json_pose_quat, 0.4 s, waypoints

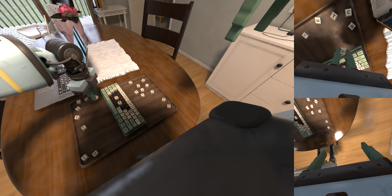R 330 -373 346, 0 0 -100, 0 -100 0, 110. L 585 41 69, 0 0 -100, 81 -58 0, 17. Base. Camera 211 -36 429, 53 -29 -79, -48 -88 0
{"right": {"position": [0.330, -0.373, 0.346], "rotation": [0.000, 1.000, 0.000, 0.000], "gripper": 0.110}, "left": {"position": [0.585, 0.041, 0.069], "rotation": [0.001, 0.889, 0.458, -0.001], "gripper": 0.017}, "base": [0.000, 0.000, 0.000]}

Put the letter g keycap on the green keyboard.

{"left": {"position": [0.542, -0.033, 0.066], "rotation": [0.001, 0.991, 0.131, -0.001], "gripper": 0.011}}
